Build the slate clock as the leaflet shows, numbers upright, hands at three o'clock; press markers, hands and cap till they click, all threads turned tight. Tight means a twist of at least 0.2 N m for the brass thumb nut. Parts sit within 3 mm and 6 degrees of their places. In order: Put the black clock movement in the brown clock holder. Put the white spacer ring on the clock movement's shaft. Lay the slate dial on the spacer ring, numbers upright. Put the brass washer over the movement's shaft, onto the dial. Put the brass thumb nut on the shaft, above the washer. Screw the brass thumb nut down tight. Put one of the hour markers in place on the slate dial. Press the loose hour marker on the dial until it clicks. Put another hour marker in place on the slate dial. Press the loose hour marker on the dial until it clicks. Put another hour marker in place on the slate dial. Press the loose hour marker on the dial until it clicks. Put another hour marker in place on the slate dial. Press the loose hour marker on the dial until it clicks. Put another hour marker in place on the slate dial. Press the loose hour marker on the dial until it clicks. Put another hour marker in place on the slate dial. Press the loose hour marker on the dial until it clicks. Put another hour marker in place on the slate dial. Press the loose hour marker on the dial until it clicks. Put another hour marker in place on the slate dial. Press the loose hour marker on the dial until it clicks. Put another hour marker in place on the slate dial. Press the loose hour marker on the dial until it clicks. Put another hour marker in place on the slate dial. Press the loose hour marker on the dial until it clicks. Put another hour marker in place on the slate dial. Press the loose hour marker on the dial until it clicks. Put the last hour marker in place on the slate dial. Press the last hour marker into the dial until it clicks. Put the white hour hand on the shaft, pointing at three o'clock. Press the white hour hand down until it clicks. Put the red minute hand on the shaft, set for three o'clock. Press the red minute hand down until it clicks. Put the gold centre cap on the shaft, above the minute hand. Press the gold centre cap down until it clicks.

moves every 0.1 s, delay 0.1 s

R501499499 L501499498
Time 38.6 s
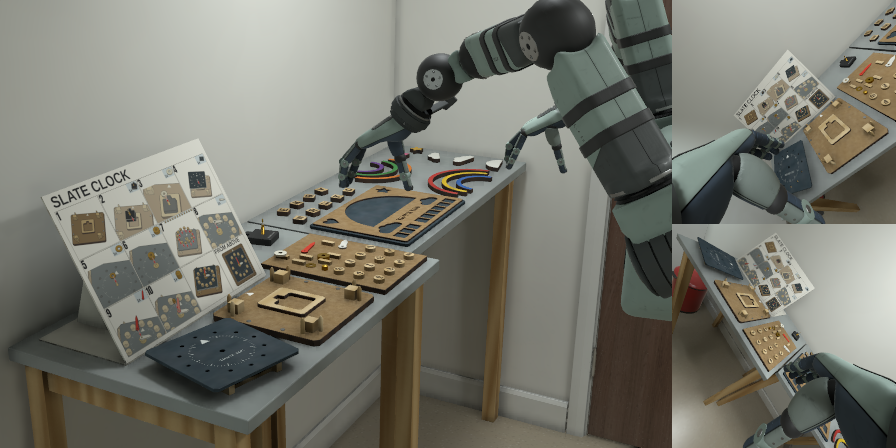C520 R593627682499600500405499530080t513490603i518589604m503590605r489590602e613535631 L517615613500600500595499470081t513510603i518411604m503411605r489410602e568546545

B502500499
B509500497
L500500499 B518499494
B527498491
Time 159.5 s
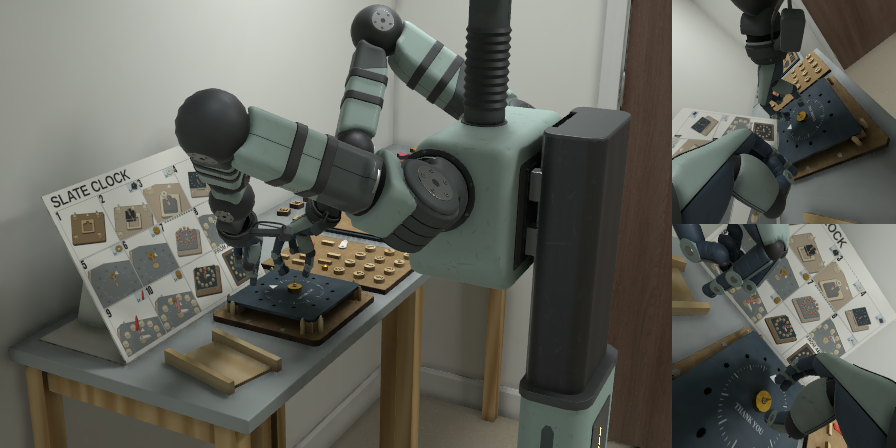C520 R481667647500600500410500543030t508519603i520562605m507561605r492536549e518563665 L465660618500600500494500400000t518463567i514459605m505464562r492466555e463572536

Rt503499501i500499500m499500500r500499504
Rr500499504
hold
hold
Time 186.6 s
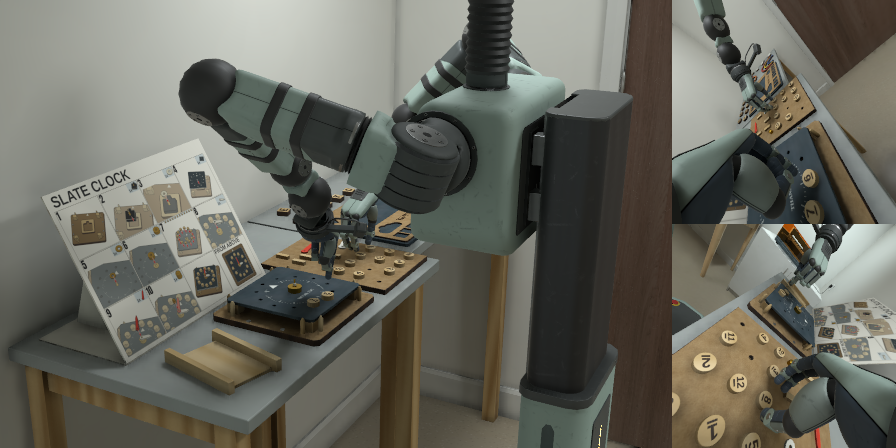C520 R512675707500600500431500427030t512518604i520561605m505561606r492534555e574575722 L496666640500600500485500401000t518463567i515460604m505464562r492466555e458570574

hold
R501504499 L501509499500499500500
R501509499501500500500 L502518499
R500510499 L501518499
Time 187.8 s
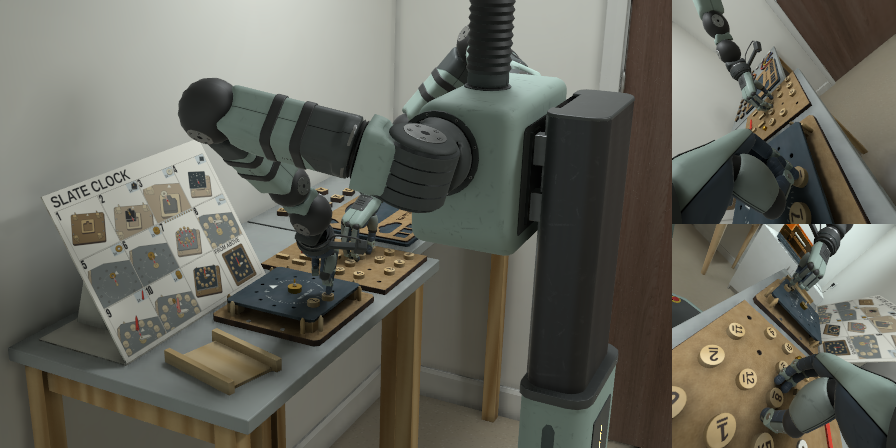C520 R512681707500600500431500427030t512518604i520560605m505560605r492534555e571578722 L497673641500600501486501401000t518463567i515465603m505464562r492466555e457578577

Rt500508500i500494500 Li499494502
Rt500504500i500494500m500495500
Rt500503500i499494500m500495500
Rt500503500 Li499493502
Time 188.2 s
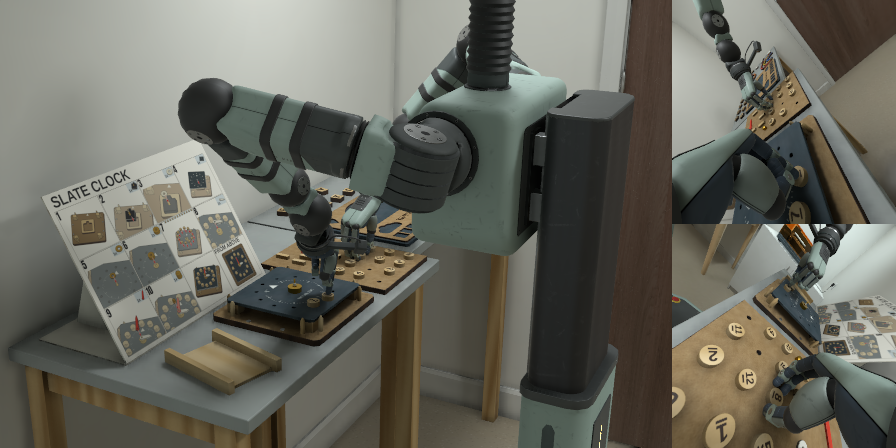C520 R512681707500600500431500427019t512524604i521556606m505555605r492534555e571578722 L497673641501600501486501401000t518464568i515464603m505464562r492466555e457578576

Rt501500500i499498500m500499500 Li499492503
Rt501505499i500498499m500498499r500500499
R500500499t501506498r500500497 L500508495i498491503
R500496499t500507499i500496499m500496499 L500502495i498490503
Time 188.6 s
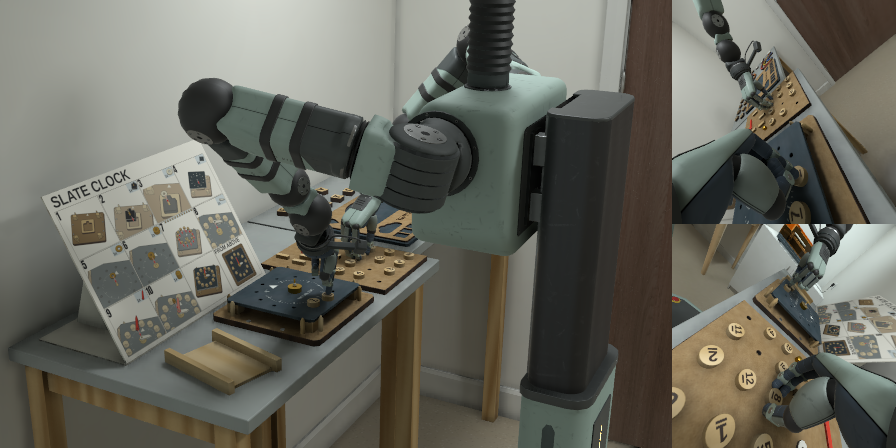C520 R512681707500600500431500427017t513523604i520553606m505553606r492534555e571578722 L497673641501600501486501401000t518463568i515464603m505464562r492466555e457578576

R500491499t500506499m500496499 L500495495i498489503
R500483498r500500498 L500487496i498489503
R500476497r500500498 L499480496i499496501
R497468489t500507498r500500498e511485497 L491479489i500502499
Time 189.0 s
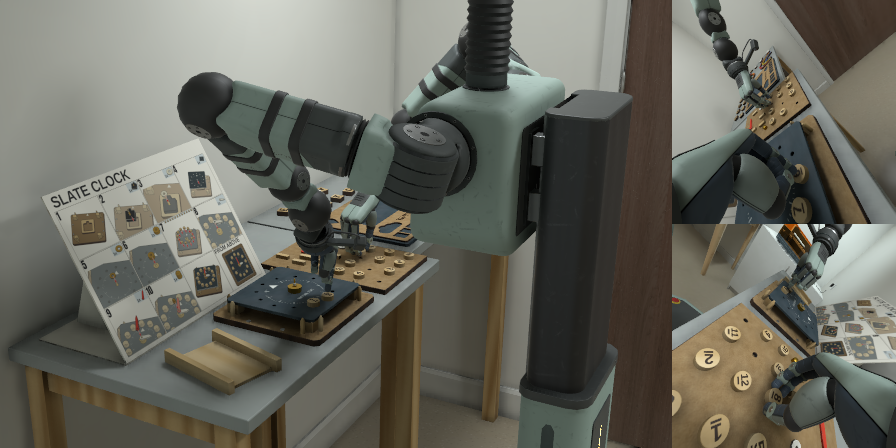C520 R511677707500600500431500427016t513524605i520552606m505553606r492534552e573575722 L496671640500600500485500401000t518463567i514456606m505464562r492466555e457574576

R493464479 L483482481i501506498
R486475466 L475490472e495496457
R481489454t500506498r500501499 L468496467i501504499
R479497449 L465499465
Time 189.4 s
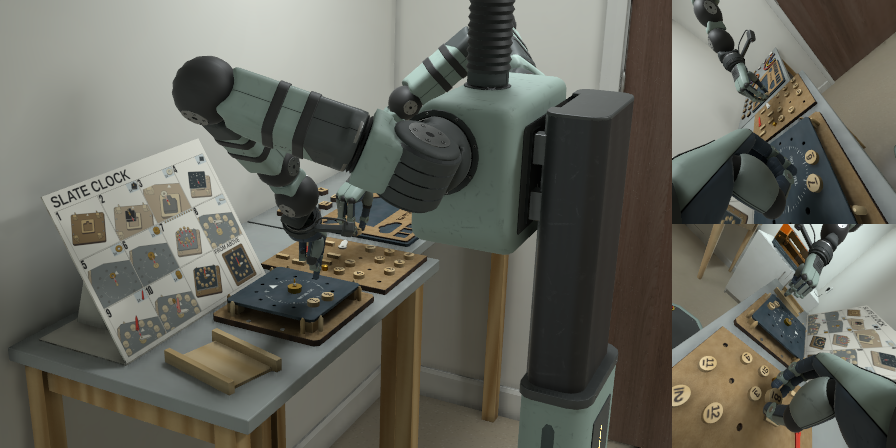C520 R508664698500600501431500427015t513524604i520552606m505553606r492534550e575568720 L490664632500600500485500401000t518463567i514459605m505464562r492466555e456569563

R479499449 L465500465
R481499449 L467500466i500499500
R481499449 L469500466
R481499450500501500500 L472500469
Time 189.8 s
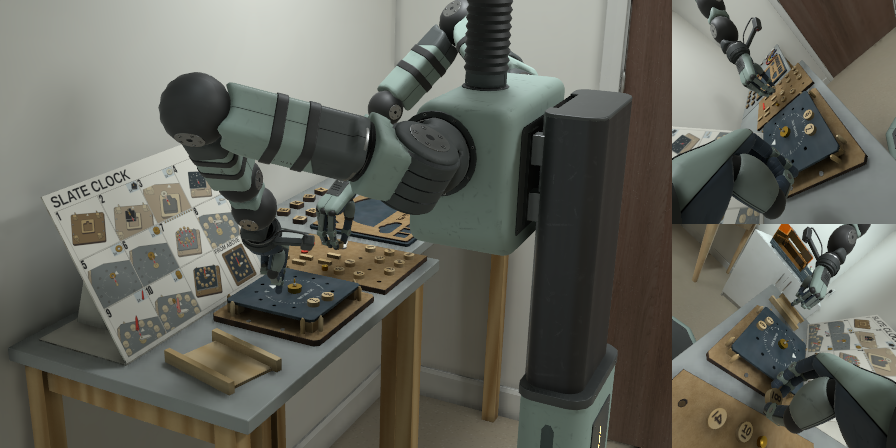C520 R499664676500600500431501427016t513524604i520552606m505553606r492535549e560566717 L474664617500600500485500401000t518463567i515461604m505464562r492466555e458569541

R480499450e457502482 L475499474e508505472
R479500450 L480499480
R480500450500500501500 L485500484
R481501451 L492500492
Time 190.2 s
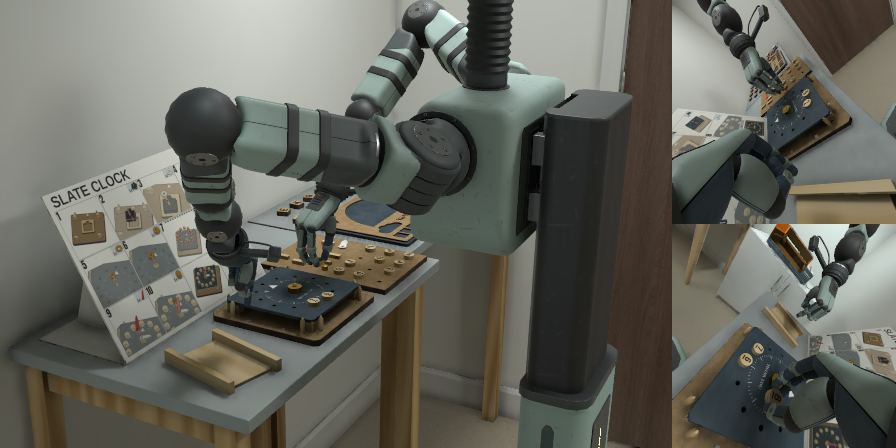C520 R490664653501600500431501428016t513524604i520552606m505553606r492535549e541566709 L463664606500600500485500401000t518463567i515460604m505464562r492466555e462571527

R482503455
R486508466 L502499500
R492514477
R497515489
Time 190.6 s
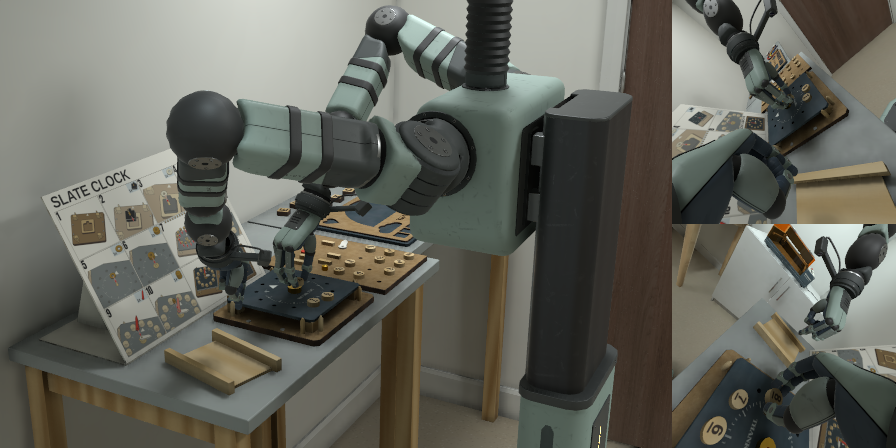C520 R482666634501600500431501428016t513524604i520552606m505553606r492535549e524568696 L461664603500600500485500401000t518463567i515460604m505464562r492466555e463571525

R500512497
R502507501
R502502501
hold
